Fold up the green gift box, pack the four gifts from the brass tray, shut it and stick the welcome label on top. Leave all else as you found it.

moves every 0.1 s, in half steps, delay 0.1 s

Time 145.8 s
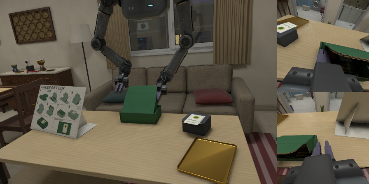C516 R456592574479553418402487516008e420512656 L519605550471538412405498531002e580521597

R505474422555450527500
R517486428548448525500
R528502431538446523500
R545522435528446521500
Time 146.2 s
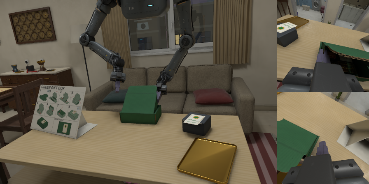C516 R458587557494578438410469470000e402503643 L519605550471538412405498531002e581521597

R562538437520446520500
R575550436516444518500
R576552435516442515500e554520409
R574552439514442514500
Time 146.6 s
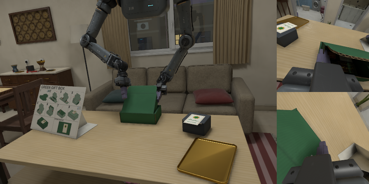C516 R472596543505586450436464432000e408506627 L519605550471538412405498531002e580521597

R567554443512448514500
R547562457508462509500
R522566468505478503500 L502500499498500501520
R504564483504492502500
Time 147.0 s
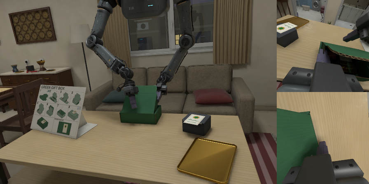C516 R484609531513590459467465412000e422509608 L519605550471538412405498531002e580521597

R499558490
R496550493
R496542493 L501498502
R497528497 L515484530e528498518
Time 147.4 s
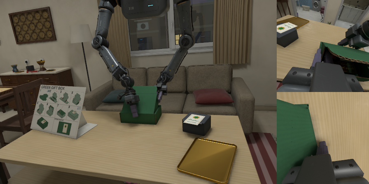C516 R484621528514591461468467411000e433511603 L519605549471538412405498531022e580521597

L536468561e559494539
R500508506497500500500 L563464546e585484535
L578466502502502499478e601474514
L566474485508510494500e607464496
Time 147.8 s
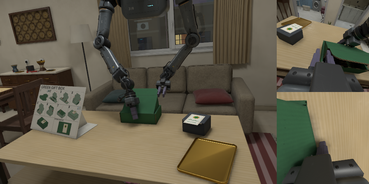C516 R484624528513591461469467411000e437511601 L529599557471538412405497531022e592519603

L540486500515522487500e600458478
R500502503 L512498524527540477500
L495506544541554465500
L483508557547562463500
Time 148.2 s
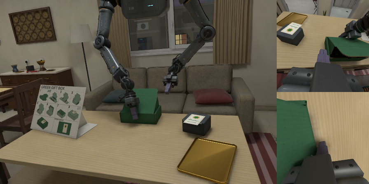C516 R484624528513591461469467411000e437511602 L536597559459557428414504552000e614510597

L475508563547564463500
L476506558544560465500
L473502549538552473500
L473498542536548477500
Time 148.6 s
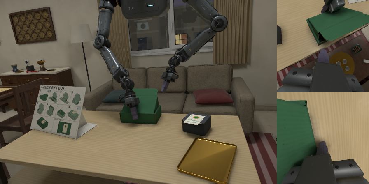C516 R484624528513591461469466411000e437511602 L531598572456585472447500585000e626498579

L466494537535548483500e467496434
L459486529535548489500
L440478525539552496500
L422468522544558502500
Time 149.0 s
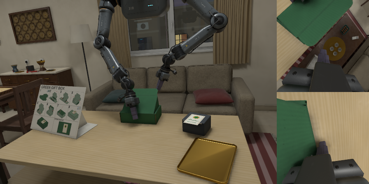C516 R484624528513591461469466411000e437511602 L522595579462592511480480596000e620497566

L409458517548564504500
L408452515551564504500
L431460512539546503500
L468480506518520500500
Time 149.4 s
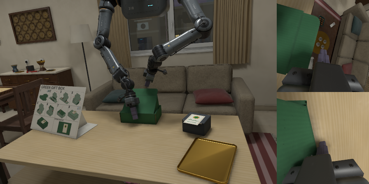C516 R483624528513591461469466411000e437511602 L502585583475577558526447581000e587502549

L495498504504506499500
L498500501
L497500500
L495512494503498500500
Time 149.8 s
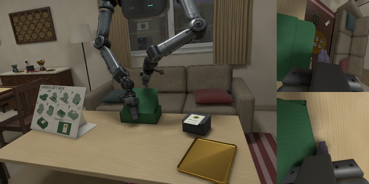C516 R483624528513591461469466411000e437511602 L502585583477576561528446579000e584502548

R501502504 L493532485506498498500
R502502506 L494546490500500500500
R501502507 L497552503490502503500
L505556509481502503500
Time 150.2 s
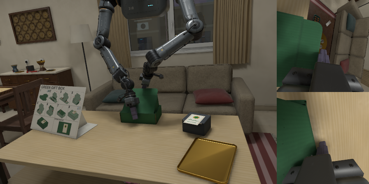C516 R483624528513591461469466411000e437511602 L500592581477576561528445579000e580503548

L504558505473502502500
R501504504 L499560493467504499500e497508508
R501508504 L493560480465504499500
R501510504 L486554462459504498500
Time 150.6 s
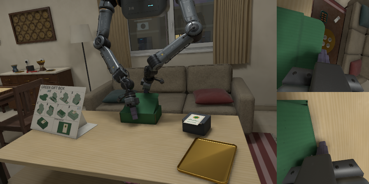C516 R483624528513591460468466412000e437511602 L502605584479586546531462587000e580506552

R505512509 L482546445452504496500
R507516515 L476534431451502495500
R511518519 L472520421452500496500
R511518519 L480510443467500499500
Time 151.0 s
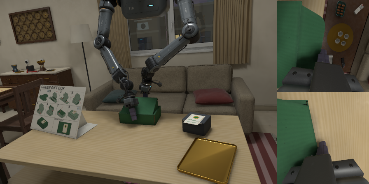C516 R482624526513591460468466412000e438511601 L499615575484597516533490594000e576508554

R509518516 L492500478
L498496491496500501500
hold
hold
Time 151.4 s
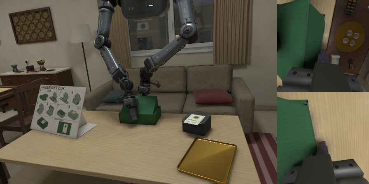C516 R482624526514591462469467411000e438511600 L498616570484598506534499594000e574508554

L498496494498500501500
L497496490496502501500
R506520513 L495496485494502502500
R505524512 L496496483494502502500
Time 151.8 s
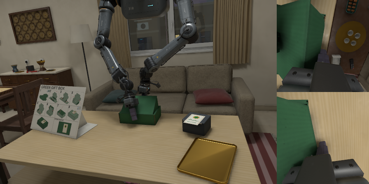C516 R482624526514591462469468411000e438511600 L497616569484599505535501594000e574508554

R502526509496502501500 L497496487496502501500
R501528507
R500528506494502500500
R498528504
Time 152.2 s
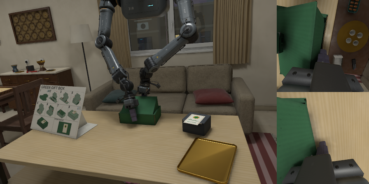C516 R482626525513592463468469410000e440511599 L497616568483599503536503593000e574507553

R497526503492504499500
R496526501
R496522501
hold
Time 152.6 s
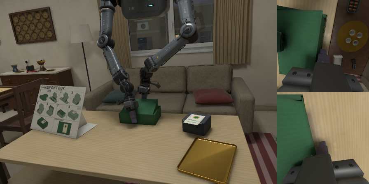C516 R481628524512592463467469411000e444510597 L497616568483599503536503593000e574507553

L498496494
hold
hold
L501478507503500513500
L506452526509500529500
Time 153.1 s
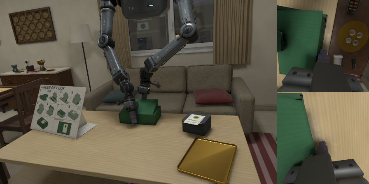C516 R481629524512592463467468411000e445511597 L497614569479598504536503593000e577507552

R494494508 L508440519499498530500
R488462513 L498444491483494517500
R479434513494500500540 L488460471474490506500e518486490
R473418512497500500540e401484532 L489494462474490501500e490498495
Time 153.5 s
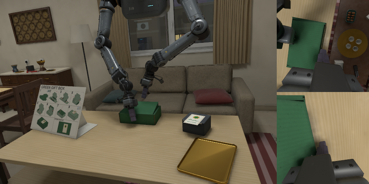C516 R479621527512591461467466412000e433511602 L497603568466594494531517594000e589503550

R471416522497502497540e402478536 L495528470482492497500e475510505
R454426542496504495540 L497548484490496498500
R438438560494504492540 L496554495
R432442568492506491537 L499550498
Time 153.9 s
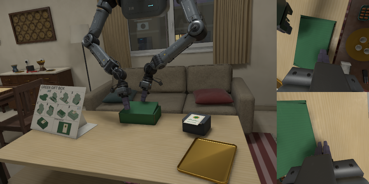C516 R471606533514590458464465413015e417507610 L496610563467593485528525593000e585505551

R429442571492506491500 L499536498
R429440568492506491500 L502518499
R429440571492506491500
R429440571494506492500
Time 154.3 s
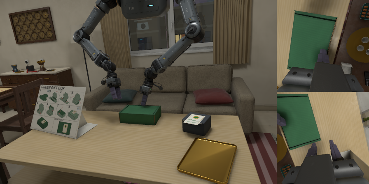C516 R454592551518586452457463418045e392494632 L496616563467593485528525593000e582507554

R428440569492504491500
R431436567492504488500
R435428563492504488500
R442418552493502485500
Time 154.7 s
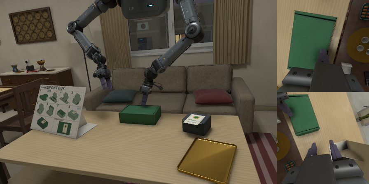C516 R440580565522582448452462421045e382481645 L496616563467593485528525593000e582507554

R453420537494502484500
R474452519
hold
hold
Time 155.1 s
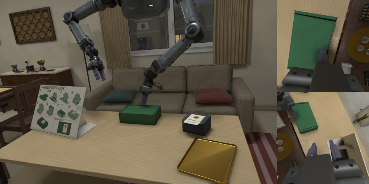C516 R432567572528579445449464422045e375463654 L496616563467593485528525593000e582507554

R499500498
hold
hold
L513470497500496500500
L533426496500492500540
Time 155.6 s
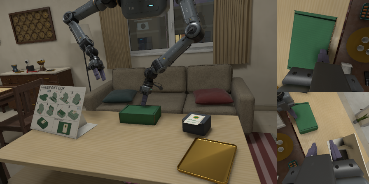C516 R432567571528579445448464422045e375462654 L496615563467593485527525593000e582507554

L558416488505474503540e584464481
L578434478509450508540
L594448472511434509540
L604454471513428510540
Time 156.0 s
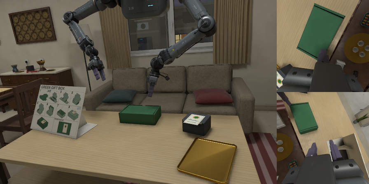C516 R432567571528579445448464422045e375462654 L511599559469593480500521598000e599500551

L605456469512424511540e600456528
L606456467512424511540
L605456469512424511537
L605458469512426511500
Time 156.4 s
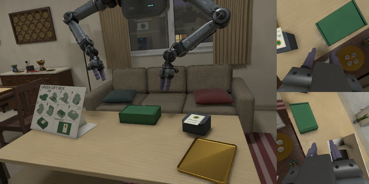C516 R432567571528579445448464422045e375462654 L534589552476593473445510583055e622491558

L571470479508448506500
L529488491
L500500500501496502500
L498502501500500500500
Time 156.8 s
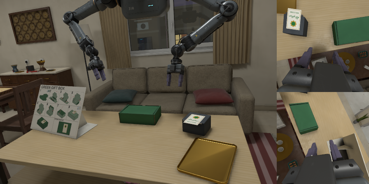C516 R432567571528579445448464422045e375462654 L547584549480594471422504563070e633482563

hold
L500500500 B500501504
B500504513
B500507524
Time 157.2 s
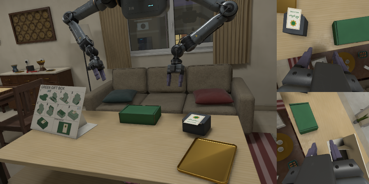C516 R433567571528579445449464422045e375462654 L548584549481594470422504562070e633482563

B500510535
B500512546
B499515555
B499517562
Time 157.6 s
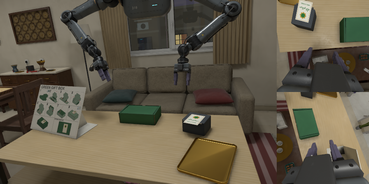C516 R445567560535579449459464416045e377462638 L562584552484594468415504553070e643482575

B499518568
B499519572
B499520575
B499521576
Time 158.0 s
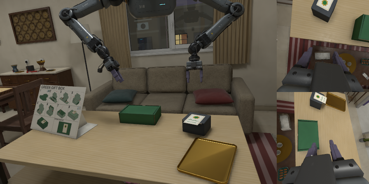C516 R470567544545579457478464410045e386462607 L585584562492594466406504533070e660482600

B499520575
B499520572
B499518568
B499516562
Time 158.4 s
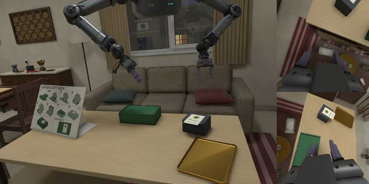C516 R499567534553579469499464407045e404463576 L608584577500594465401504511070e671482632

B499514554
B500512544
B500510534
B500507524
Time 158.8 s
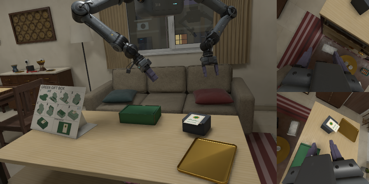C516 R520567531557579478514464408045e421463556 L620584591505594465400504495070e675482657

B500503513
B501501506
B503500510
B506500521
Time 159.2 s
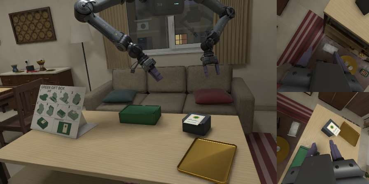C516 R525567530558579480517464408045e427462550 L623584594506594465400504491070e675482664

B509500534
B512501544
B515501553
B517501561
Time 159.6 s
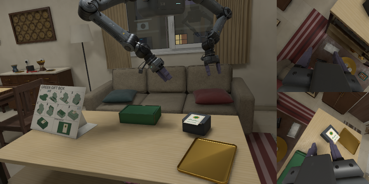C516 R539567525560579487528464411045e437462536 L629584600510594466402504480070e673482673

B518502568
B519502572
B520502575
B521502576
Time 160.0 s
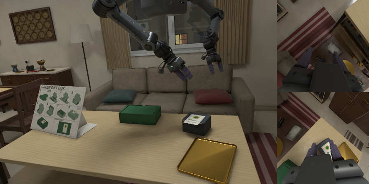C516 R566567519562579500546464419045e463463509 L638584611517594469409504459070e666482692

B521502575
B520502572
B518502568
B516502563
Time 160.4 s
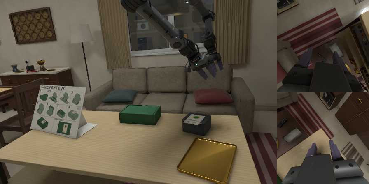C516 R597567519560579514563464432045e498463486 L646584625524594474420504440070e654482710

B515502555
B512502546
B510501536
B507500525
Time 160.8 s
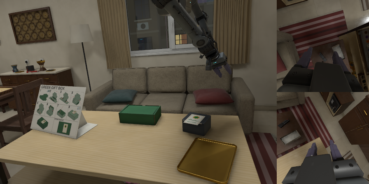C516 R617567524557579523573464443045e528463474 L649584637528594478431504428070e642482723

B504500513
hold
hold
hold
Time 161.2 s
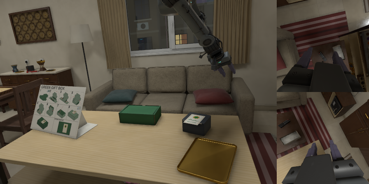C516 R622567526556579525575464445045e537462472 L649584639529594479434504425070e638482726

hold
hold
R500504500 L500504500
R500514500e500514500 L500514500e500514500
R500530500e500530500 L500530500e500530500
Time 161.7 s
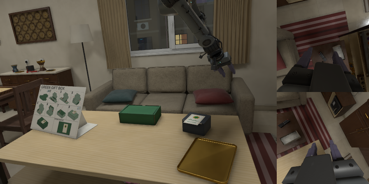C516 R622568525556579525575464445045e536464472 L649586639529594479434504425070e639484725

R498542501e500542500 L500542500e500542500
R500550500e501548502 L500550500e499546498
R500548500e501548502 L499548498e499546498
R500542500e500542500 L499542498e500542500
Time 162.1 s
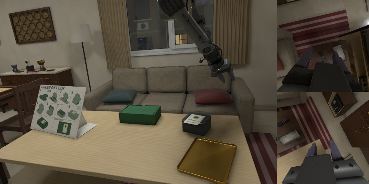C516 R622577525556579525575464445045e537471472 L649595639529594479434504425070e638491725

R500542500e500542500 L500540500e500540500
R500540500e500540500 L501540502e500538500
R500536503e500536500 L500536500e500538500
R500526500e499530498 L500528500e501534504
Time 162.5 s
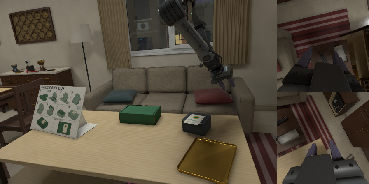C516 R622587525556579525575464445045e537481472 L649604639529594479434504425070e638500725

R500512500e497516497 Le501520504
R500502500
hold
hold
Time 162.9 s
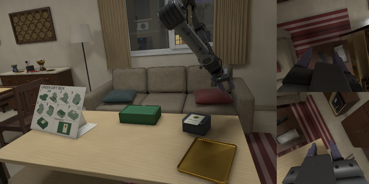C516 R622589526556579525575464445045e536485472 L649606639529594479434504425070e638505726

hold
R460502471494482492500
R419502442489462483500
R401502430487454482500
R406500433486456480500
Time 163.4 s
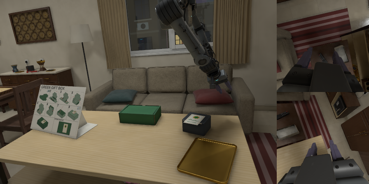C516 R610589517557576531581455462045e531474471 L649606639528594479434504425070e638505726

R407502437486456480500
R406506436486456483500
R407510434484456482500
R407514437486456480500
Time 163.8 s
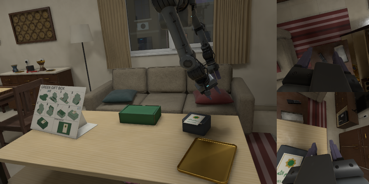C516 R592590504555573541581443492045e528466470 L649606639529594479434504425070e638505726

R407518437484456482500
R409524436483456480500
R409530436483458480500
R410534437482458482500
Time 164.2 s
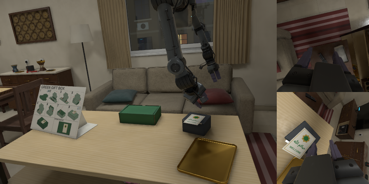C516 R571594490550570551569432526045e528467471 L649606639529594479434504425070e638505726

R410534437482458482500
R415532441483460483500
R448520463488476489500
hold
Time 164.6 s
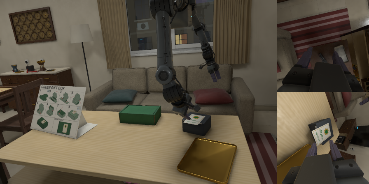C516 R551601476543571556546429554045e527476472 L649606639529594479434504425070e638505726

R500502500500500500500
R503500500
hold
R501502502
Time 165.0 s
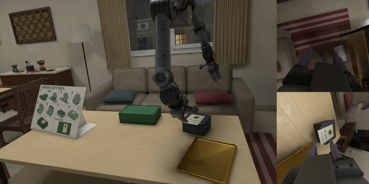C516 R549602475543571557542429556045e527478473 L649606639529594479434504425070e638505726

R509516513
R518532524
R523538530
R523536530
